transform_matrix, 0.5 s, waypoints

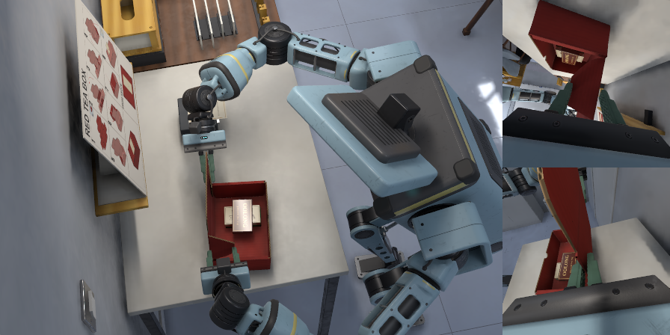R 597 -83 964, 5 85 -53, 100 -3 4, 6. L 595 139 964, -1 -85 -53, 100 -3 3, 51. Base. Camera 566 789 2468, -5 -51 -86, -98 17 -5
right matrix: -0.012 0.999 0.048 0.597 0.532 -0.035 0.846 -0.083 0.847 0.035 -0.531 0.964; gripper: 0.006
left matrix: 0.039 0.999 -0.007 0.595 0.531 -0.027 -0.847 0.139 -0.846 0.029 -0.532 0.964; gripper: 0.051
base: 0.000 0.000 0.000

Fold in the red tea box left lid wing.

right matrix: -0.141 0.983 0.119 0.582 0.534 -0.026 0.845 -0.081 0.834 0.183 -0.521 0.962; gripper: 0.000
left matrix: 0.164 0.983 0.085 0.578 0.529 -0.015 -0.848 0.094 -0.833 0.184 -0.522 0.960; gripper: 0.048
